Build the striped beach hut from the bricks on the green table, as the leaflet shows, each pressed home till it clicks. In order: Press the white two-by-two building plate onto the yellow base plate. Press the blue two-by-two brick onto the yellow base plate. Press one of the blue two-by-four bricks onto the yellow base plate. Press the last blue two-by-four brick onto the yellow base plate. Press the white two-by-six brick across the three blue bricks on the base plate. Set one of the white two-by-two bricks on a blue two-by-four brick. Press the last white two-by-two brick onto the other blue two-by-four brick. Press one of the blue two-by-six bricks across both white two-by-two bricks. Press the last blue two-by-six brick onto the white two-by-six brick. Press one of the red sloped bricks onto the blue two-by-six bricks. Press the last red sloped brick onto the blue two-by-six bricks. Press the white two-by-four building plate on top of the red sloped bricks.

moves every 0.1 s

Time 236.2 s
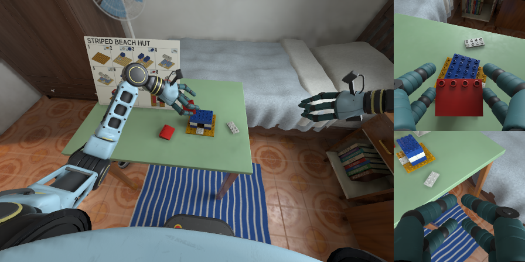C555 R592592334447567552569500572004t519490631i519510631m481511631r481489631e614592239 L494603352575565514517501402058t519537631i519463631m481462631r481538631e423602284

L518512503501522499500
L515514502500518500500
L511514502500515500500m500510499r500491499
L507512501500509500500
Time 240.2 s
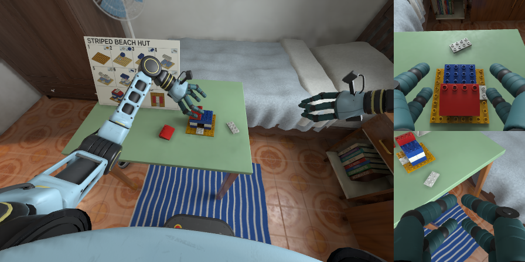C555 R592592334447567552569500572004t519490631i519510631m481511631r481489631e614592239 L502607353576565490486501401074t519546631i519455631m481455631r481545631e431596292

hold
hold
L499499500500500503500t500495500i500505500m500506500r500494500
L499499500500500506500t500489500i500511500m500512500r500488500
L499500500501500511500t500489500i500511500m500512500r500488500
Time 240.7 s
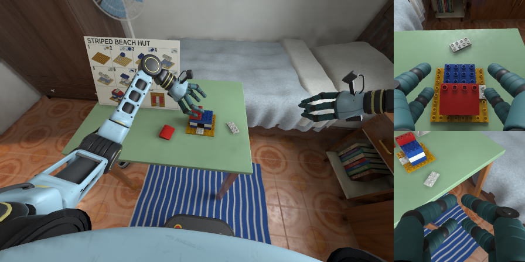C555 R592592334447567552569500572004t519490631i519510631m481511631r481489631e614592239 L502606353574567490486501401066t519541631i519459631m481459631r481540631e431595292

L499500500501500514500t500488500i500511500m500512500r500488500
L499500500502500515500t500488500i500512500m500512500r500488500
L499501500501500512500t500497499i500504499m500504499r500496499
L499506499501500507500t500490497i500516496m500516496r500484496
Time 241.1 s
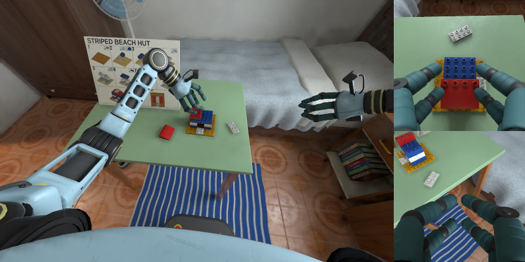C555 R592592334447567552569500572004t519490631i519510631m481511631r481489631e614592239 L501607353562578491486500401040t519528631i519471631m481472631r481528631e432591295

L500513499t500497499i500504499m500504499r500496499
L501519499t500489498i500516496m500515496r500485496
L502521499t500501502i500498502m500497502r500503502
L501518499t500496500i500508499m500507499r500493499
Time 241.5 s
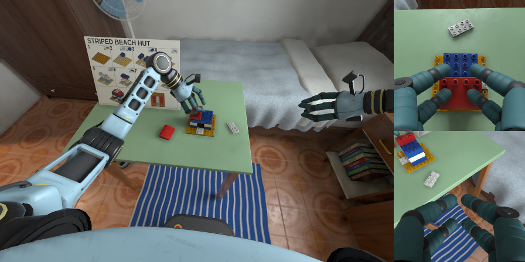C555 R592591334447567552569500572004t519490631i519510631m481511631r481489631e614592240 L502611354560579492486500401022t519520630i519482629m481482628r481517628e433592295

L501518498t500504501i500494502m500492503r500508503
L502517499m500492503r500510504
L505517499t500503501m500491504r500512505
L505515499m500490505r500513506
